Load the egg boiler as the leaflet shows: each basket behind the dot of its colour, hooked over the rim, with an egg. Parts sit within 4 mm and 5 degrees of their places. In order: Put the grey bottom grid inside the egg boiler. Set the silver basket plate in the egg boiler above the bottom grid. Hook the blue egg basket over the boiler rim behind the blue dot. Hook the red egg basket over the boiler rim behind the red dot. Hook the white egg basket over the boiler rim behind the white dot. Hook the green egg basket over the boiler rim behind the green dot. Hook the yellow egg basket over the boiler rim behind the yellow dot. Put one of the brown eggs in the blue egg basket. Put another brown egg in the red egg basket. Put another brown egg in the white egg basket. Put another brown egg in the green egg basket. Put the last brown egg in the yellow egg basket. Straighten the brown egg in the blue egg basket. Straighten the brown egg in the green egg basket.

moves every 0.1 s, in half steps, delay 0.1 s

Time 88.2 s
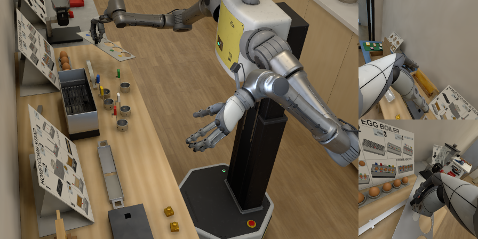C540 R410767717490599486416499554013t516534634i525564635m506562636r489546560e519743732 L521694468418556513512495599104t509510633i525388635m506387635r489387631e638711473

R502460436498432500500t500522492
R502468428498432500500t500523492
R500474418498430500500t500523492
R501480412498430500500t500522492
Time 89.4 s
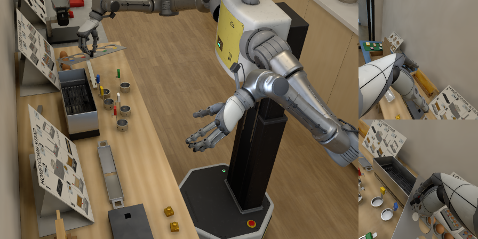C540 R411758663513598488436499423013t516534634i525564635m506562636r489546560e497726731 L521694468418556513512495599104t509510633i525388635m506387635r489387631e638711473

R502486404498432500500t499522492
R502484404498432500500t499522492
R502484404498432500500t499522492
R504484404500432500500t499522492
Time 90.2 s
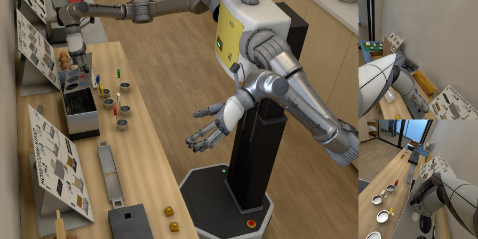C540 R411754622519598501521497402013t516534634i525564635m506562636r489546560e467719694 L521694468418556513512495599104t509510633i525388635m506387635r489387631e638711473

R504506438500482500500t498522492
R505520475t498522492
R504518499t498522492
R501508504498500502500t498522492
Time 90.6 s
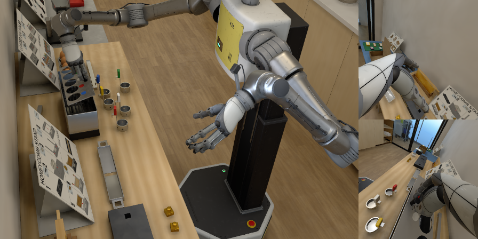C540 R412758616519598502526497404013t516534634i525564635m506562636r489546560e465719685 L521694468418556513512495599104t509510633i525388635m506387635r489387631e638711473

Rt497522492
Rt497522492
Rt497522492i499490497
Rt497522492
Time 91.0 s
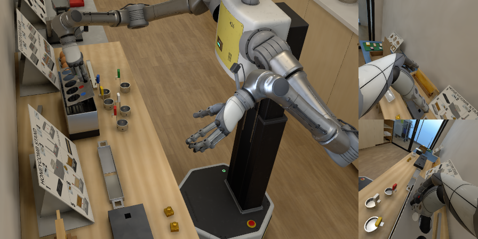C540 R411758616518598502527497404013t516534634i526564635m506562636r489546560e465720685 L521694468418556513512495599104t509510633i525388635m506387635r489387631e638711473

Rt497522492
Rt497522491
R503496506t497522491
Rt497522491m500490495
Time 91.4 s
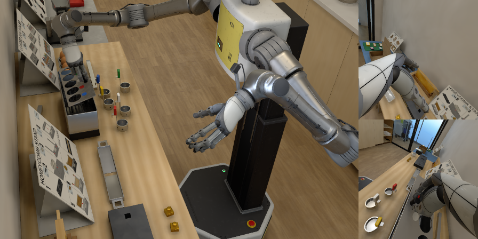C540 R412758616518598502526497404012t516534634i526564635m506562636r489546560e465720685 L521694468418556513512495599104t509510633i525388635m506387635r489387631e638711473

Rt497522492
Rt496522492
Rt496522492
Rt496522492
R501498504500502502500t496522492
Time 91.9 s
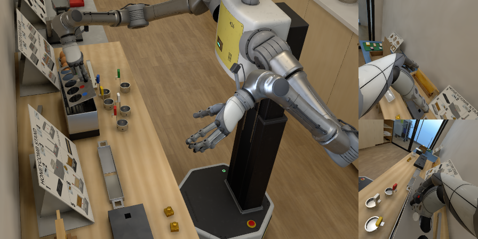C540 R412758616518598502526497404012t516534634i526564635m506562636r489546560e465720685 L521694468418556513512495599104t509510633i525388635m506387635r489387631e638711473

R501506504497504505500t496522492
R501514504495506505500t496522492
R500522502t496522492
R499526504t496522492
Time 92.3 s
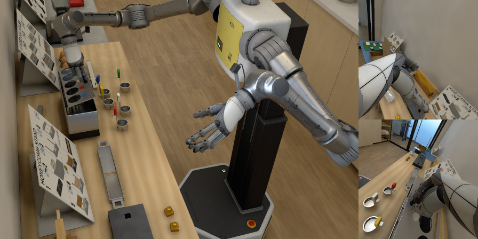C540 R411760616516599499524495403012t516534634i526564635m506562636r489546560e466722687 L521694468418556513512495599104t509510633i525388635m506387635r489387631e638711473

R499526504t496522492
R497522507t496522492
R497520507t496522492
R499522506t496522492
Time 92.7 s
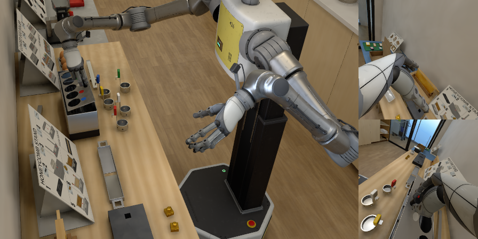C540 R410767617516599499524495403012t516534634i526564635m506562636r489546560e467724686 L521694468418556513512495599104t509510633i525388635m506387635r489387631e638711473

R501524506t496522492i497490496
R501526506t496521493i497489496
R501530504t495520493
R501532504t495519493i497487495
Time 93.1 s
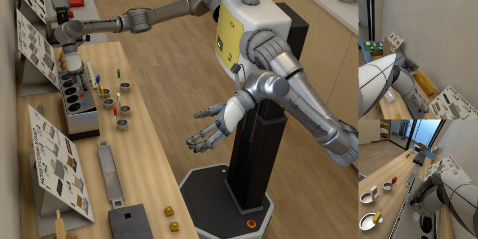C540 R410772616516599499524495403012t516536633i526566636m506564636r489546560e468726684 L521694468418556513512495599104t509510633i525388635m506387635r489387631e638711473

R501532504t495518493m500488494
R503528504t495518493
R505524503t495518494i498486495
R507522503t494518494
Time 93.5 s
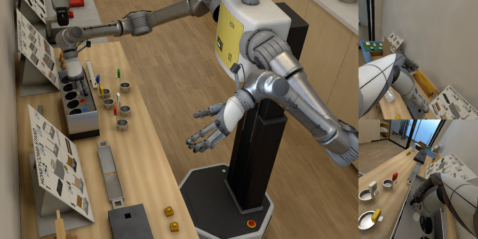C540 R411779616516599499524496403012t516536633i526565635m507564636r489546560e469728683 L521694468418556513512495599104t509510633i525388635m506387635r489387631e638711473

R507520503t495519493
R507520503t495521492i497489496m499490495
R507520503t495521493
R506518501t495520493
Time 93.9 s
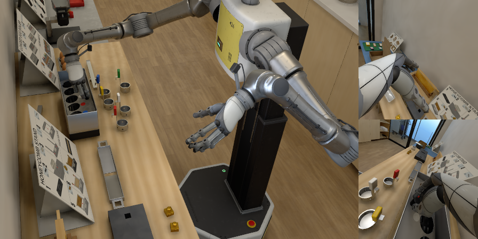C540 R411783617516599499523495403012t516535633i526564635m507563636r489546560e470730683 L521694468418556513512495599104t509510633i525388635m506387635r489387631e638711473

R504514501t495520493
R504510501t495520493m500490496
R504508501t495520493i498488496
Rt494521493
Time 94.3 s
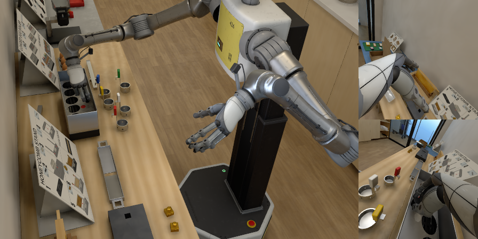C540 R412786616516599499524496403012t516535634i526565635m506562635r489546560e471732682 L521694468418556513512495599104t509510633i525388635m506387635r489387631e638711473

Rt494521493
Rt494521493m500491496
Rt494521492
Rt494521492
Rt494521492
Rt494521492
Rt494521492
R502498502t494521492
Rt494521492
Rt494521492
Rt494521492i497488495
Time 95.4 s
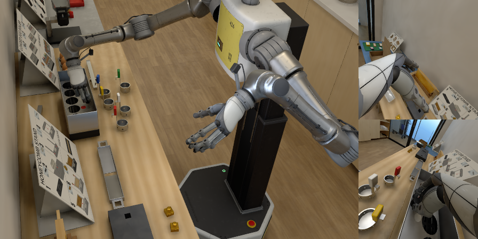C540 R412787616516599499524495403012t516534633i526564635m507562635r489546560e471732682 L521694468418556513512495599104t509510633i525388635m506387635r489387631e638711473

R502498502t495516495i498491497m500494497
Rt498505499i499497499m500498499
R502500502t500499500i500501500m500501500
hold
Ri500501500m500501500
Rt500500499i500501500m500501500
Rt500498500i500503500m500503500
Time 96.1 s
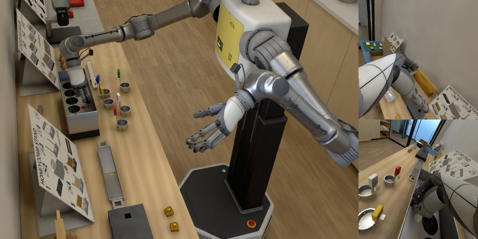C540 R412787616516599499524495403017t516532633i527567636m507564636r489546560e471732682 L521694468418556513512495599104t509510633i525388635m506387635r489387631e638711473

Rt499493500i500507500m500510500r500499503
R502496502t499493501i499507500m500510500r500498506
R502484502t499496501r500497507
R501468504500502500500m500502500r500499506
